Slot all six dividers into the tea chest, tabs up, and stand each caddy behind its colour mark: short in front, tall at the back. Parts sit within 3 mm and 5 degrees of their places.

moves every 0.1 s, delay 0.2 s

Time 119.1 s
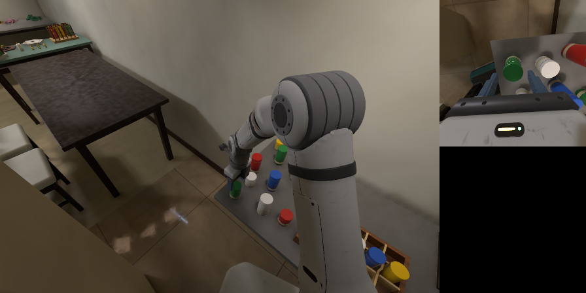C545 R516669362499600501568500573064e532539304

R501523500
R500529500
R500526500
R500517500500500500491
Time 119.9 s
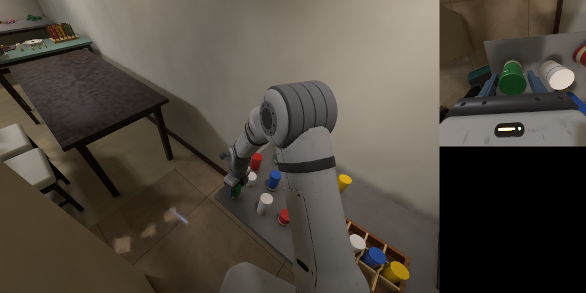C545 R516683362499600500568500573059e530547312

R500500500500500500486
hold
hold
hold
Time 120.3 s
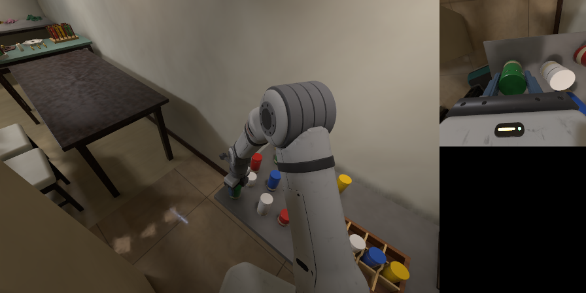C545 R516683362499600501568500573048e530547313

R500499500500500500492
R500494500
R500487500
R501474499
R502462498
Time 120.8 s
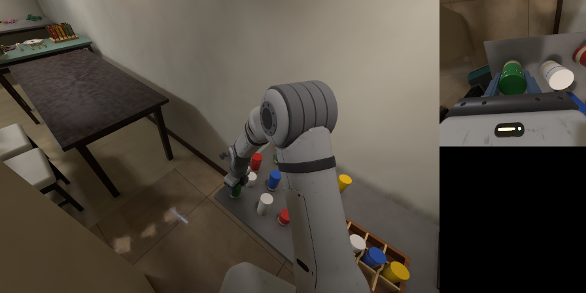C545 R516682362499600500568500573047e530546312

R507452497
R512448494
R520449491
R527453487
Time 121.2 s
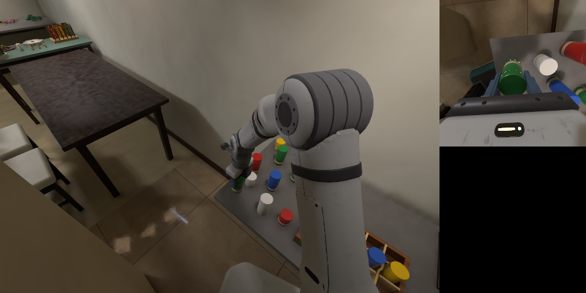C545 R518665362499600501568500573047e533538303

R535461483
R541469480
R546478478
R550487477
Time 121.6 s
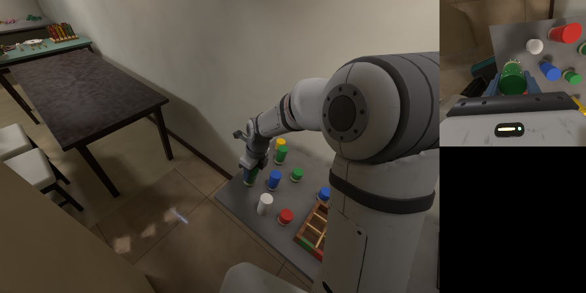C545 R530647356499600501568500573047e540528288

R551495476
R552500476
R552504476
R552506475
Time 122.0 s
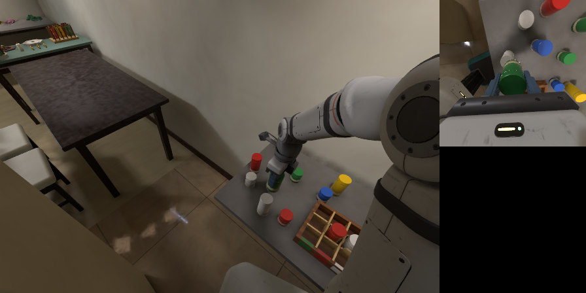C545 R551642346499600501568500573047e548522276

R551508476
R551510476
R551514476
R549517477
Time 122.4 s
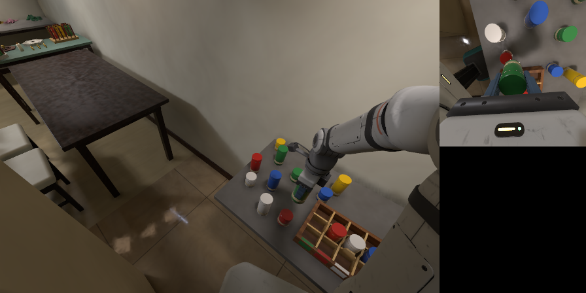C545 R573644336499600501568500573047e555521272

R541521481
R531523486
R517522492
R507517497
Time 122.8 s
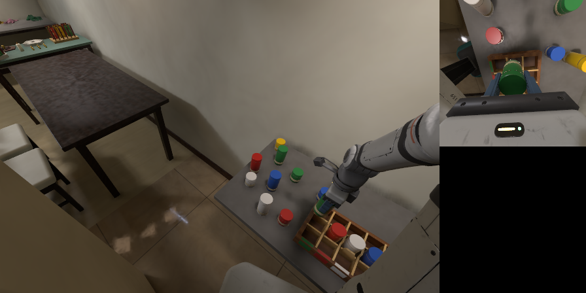C545 R591652327499600501568500573047e563522273

R502510499
R500504500
R500501500
hold
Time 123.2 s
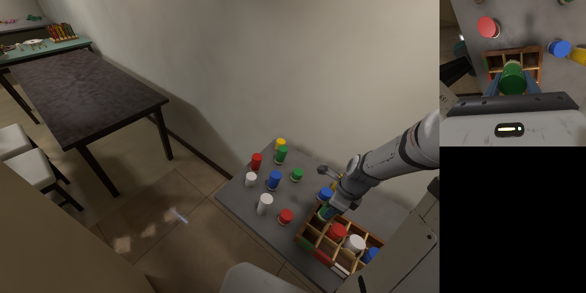C545 R595658326500600500568500573047e567525277

hold
R500506500
R500513500
R500524500
R500533499
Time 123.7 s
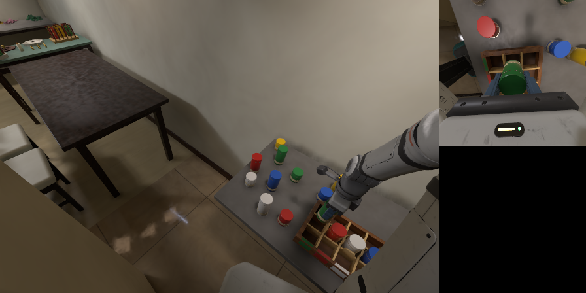C545 R595659326500600501568500573047e568525278

R500537499
R500536500
R499528500
R499519500
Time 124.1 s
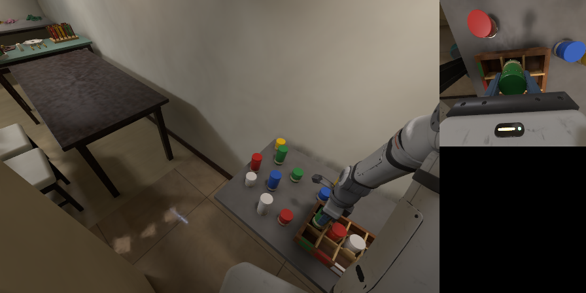C545 R595672326500600500568500573047e573531288

R500509499
R500504500501500500517
R500501500
R500500500500500500500
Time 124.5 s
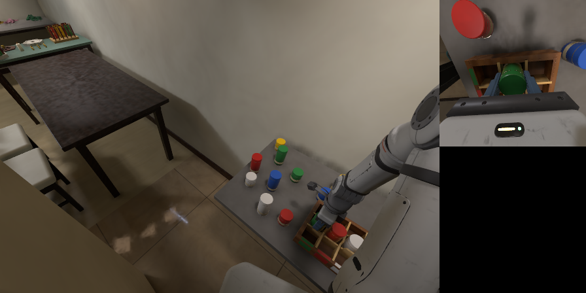C545 R595681326500600500568500573047e577536295

hold
R500500500
hold
hold
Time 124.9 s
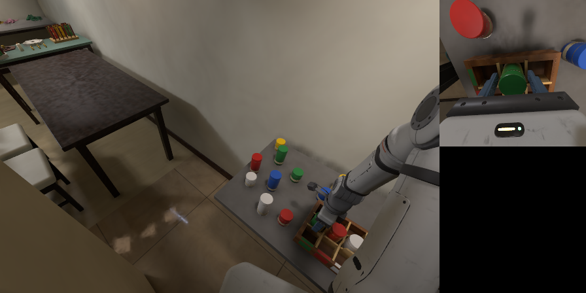C545 R595681326500600501568499573064e578536295

R500494499
R500486500
R500474500
R503465503500501500500
R512463513500507500500
R522466523500513500500
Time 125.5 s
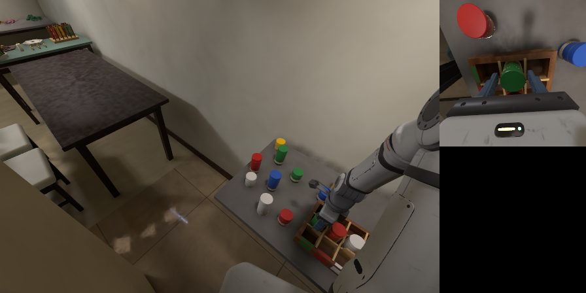C545 R595676326500600501568499573064e575533291

R530474532500517500500
R533479536500519500500
R534484537500520500500
R535487537500520500500
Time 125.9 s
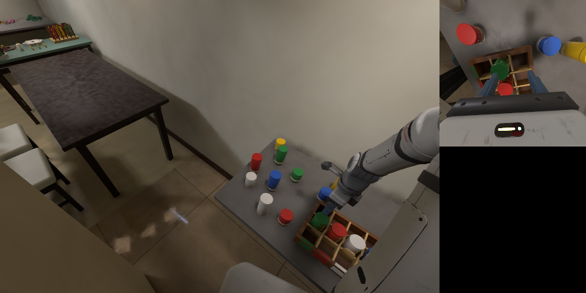C545 R603661334500600501579499561064e573529285

R535489537500520500500
R535492537500520500500
R535496537500520500500
R533502536500519500500
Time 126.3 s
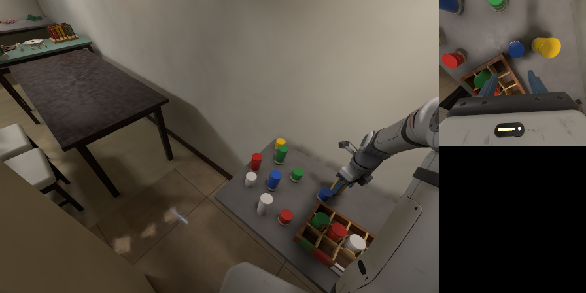C545 R617655350500600501593500536064e579535291

R528512530500516499500
R521520522501512499500
R511520512501507500500
R504516504
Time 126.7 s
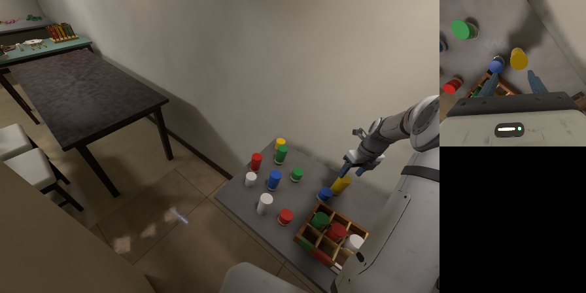C545 R630656364500600500600500510064e587545301

R501509501
R500505500
hold
hold
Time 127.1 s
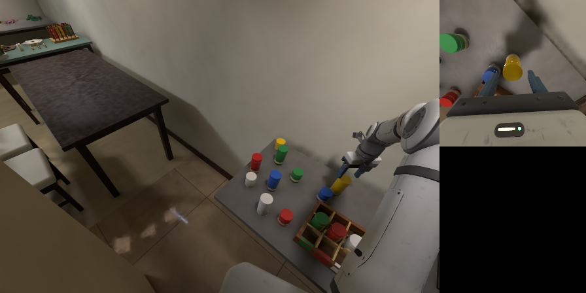C545 R633663368499600501600501503064e591550305

hold
hold
R499506499
R499513498
R499524499
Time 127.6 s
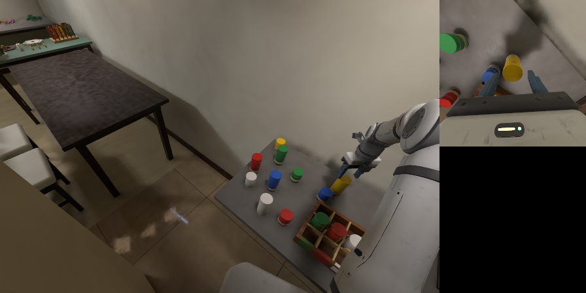C545 R633664368500600501600500504064e591551305

R500530499
R500528500
R500519500500500499491
R500510500
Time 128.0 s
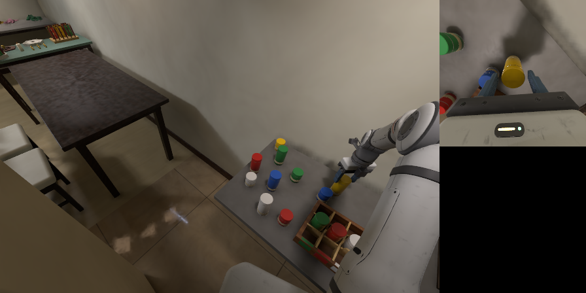C545 R633673367500600501600500504064e593555308

R499505499
hold
R500500500
R500499500500500500486
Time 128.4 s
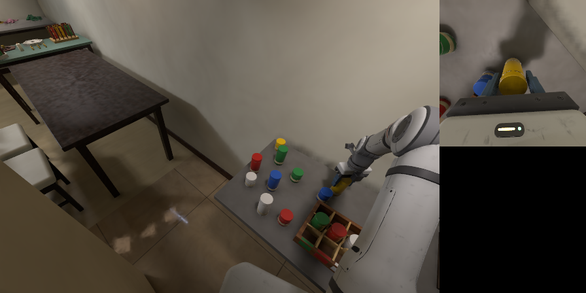C545 R633678367500600501600499504055e594557310

hold
hold
hold
R500499500500500500492
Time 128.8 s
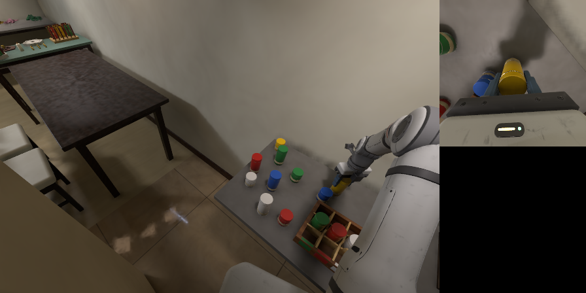C545 R633678367500600501600500504047e594557310

R500495500
R500488499
R501478494
R503470486
R506466474
R508468462
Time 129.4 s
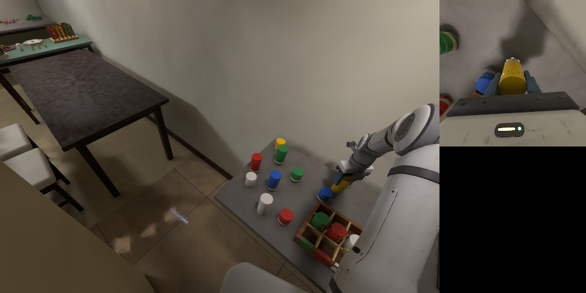C545 R633674366500600501600499504047e593555308

R509473455
R510478452
R511481450
R511483449
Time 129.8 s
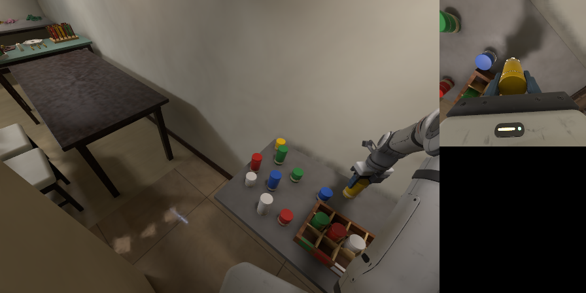C545 R636661352501600501600499504047e591543296

R511485449
R511487449
R511489448
R511490448
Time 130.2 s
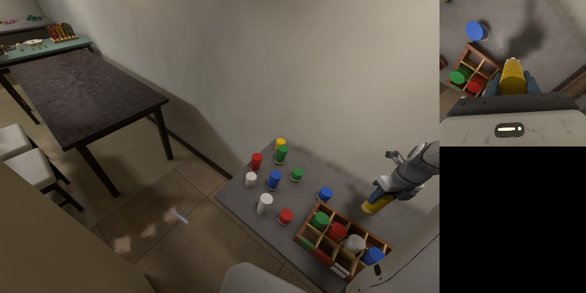C545 R641654331501600501600499504047e590534282

R511494448
R511498450
R509506459
R507513470
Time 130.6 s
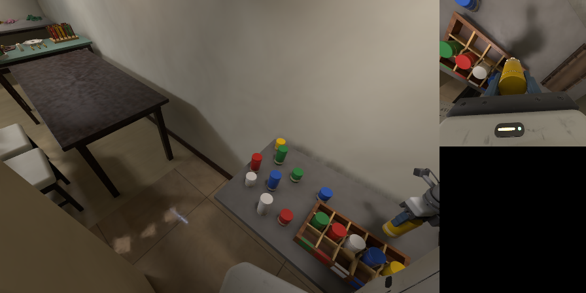C545 R646650309501600501600499504047e588529270

R504516484
R501513494
R500507499
R499503500
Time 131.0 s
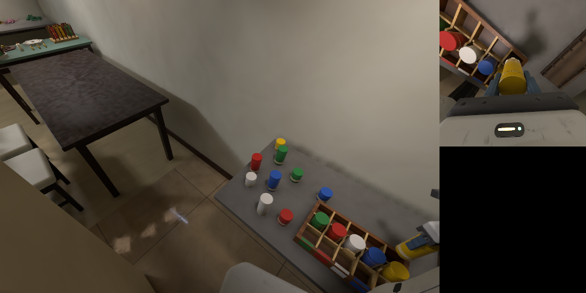C545 R649655296500600501600500504047e591529266

R500501500
hold
hold
R500505500
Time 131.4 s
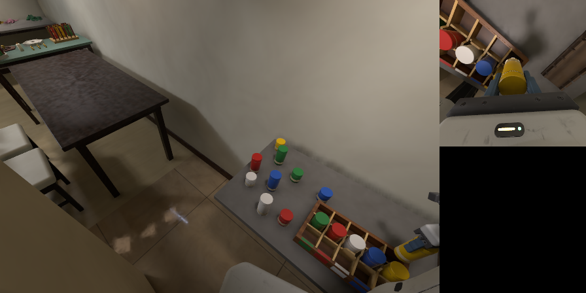C545 R649657296501600501600499504047e592530266

R500512500
R500522500
R500529500
R499533500
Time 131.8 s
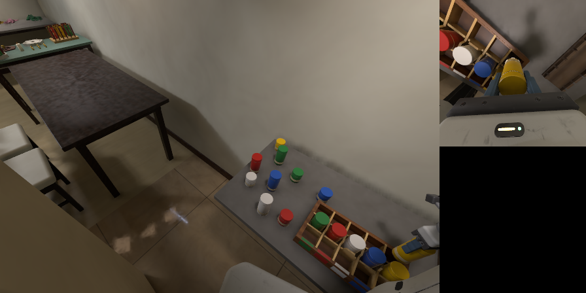C545 R649660296501600501600499504047e594531267

R500532500
R500524500
R500515500
R500507500
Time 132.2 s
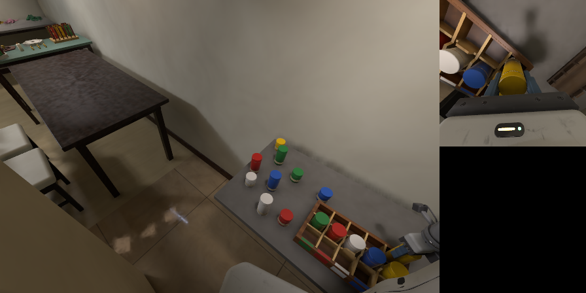C545 R649674296500600501600500504047e602537271

R499504500500500500516
R500501500
hold
hold
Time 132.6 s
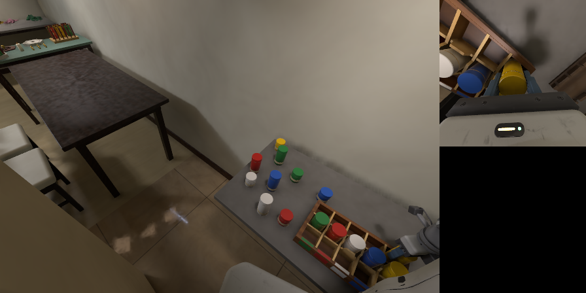C545 R649677296500600501600500504053e605540273

hold
hold
R500494500
R500487500
R500476500
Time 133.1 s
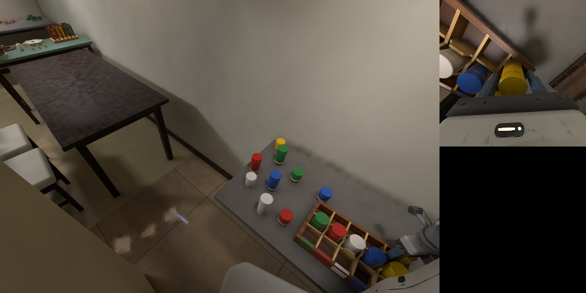C545 R649677296501600501600499504063e605540273

R498468501
R491467508
R481471516
R471478526
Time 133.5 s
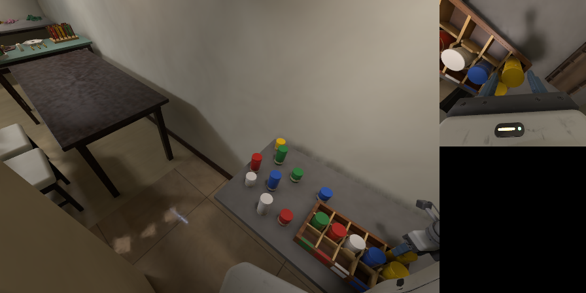C545 R649666296501600501600499504063e599535270

R463484532
R459488535
R459491536
R459493537
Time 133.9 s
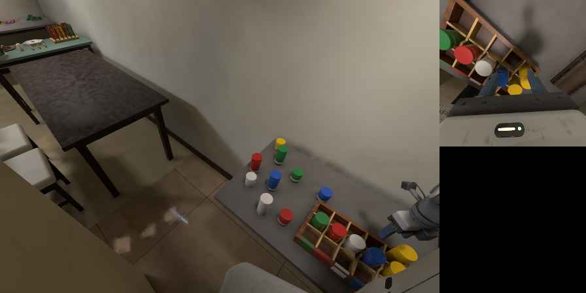C545 R636657308501600501600499504063e587529271

R459495537
R458496537
R458497537
R458497537
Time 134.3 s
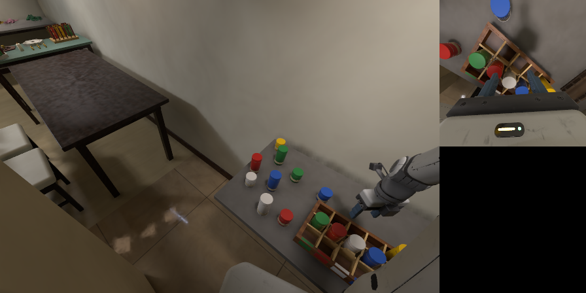C545 R618655323501600501600499504063e578527275

R458498537
R458498537
R458499537
R458500537
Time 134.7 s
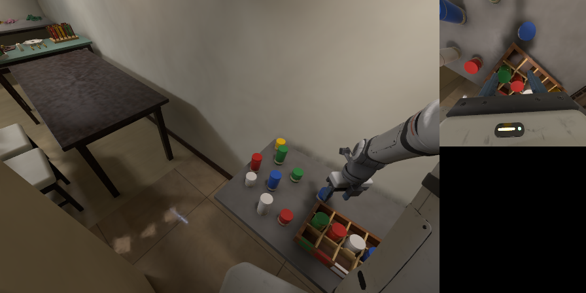C545 R600653338501600501600499504063e570527281

R458501537
R459502538
R459504537
R459507537
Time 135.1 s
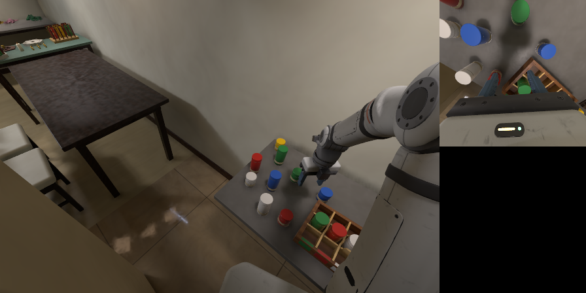C545 R582653354501600501600499504063e563529289

R460509535
R466514530
R475518522
R487517512
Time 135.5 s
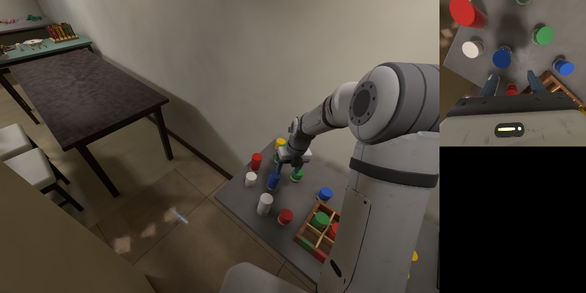C545 R565656368501600501600499504063e557534299

R495514505501500501500
R499508501
R500504499
hold
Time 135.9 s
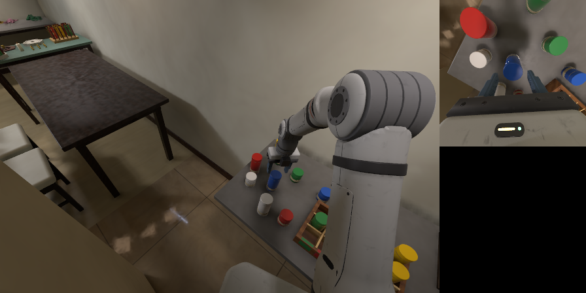C545 R560663373500600501600500504063e554539306

R500500500
hold
R500500500
R500501500
R501506500
R501513500
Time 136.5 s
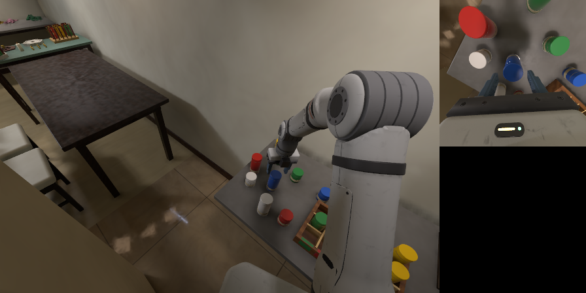C545 R560664373500600501600500504063e554540307

R500523499
R500530499
R500527500
R500519500500500500492
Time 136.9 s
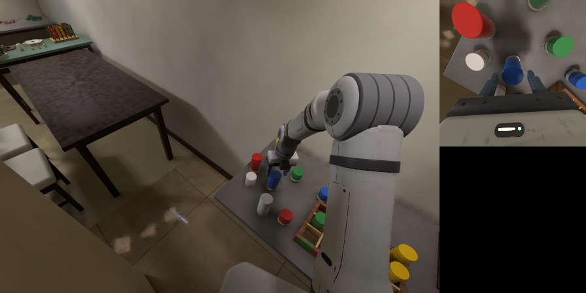C545 R560669373500600501600500504063e554542310

R500510500
R500505500
hold
hold
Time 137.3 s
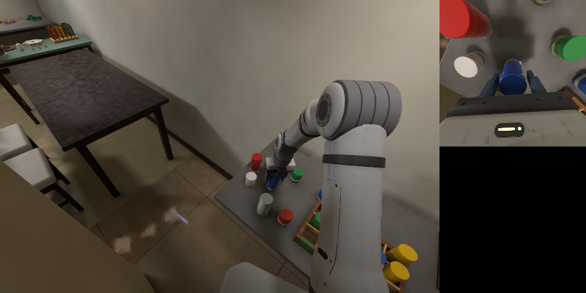C545 R560678373500600501600500504056e555547315

R500500499500500500486
hold
hold
hold
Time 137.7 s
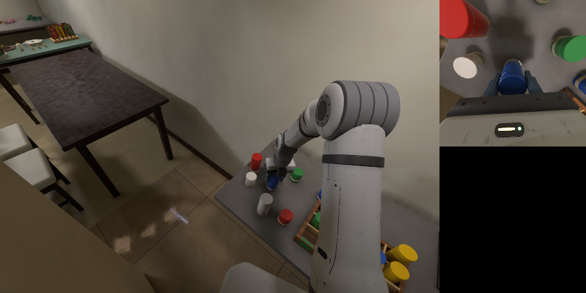C545 R560678373500600501600500504048e555547315

R500499500500500500492
R500494500
R500486500
R503474497
R508464493
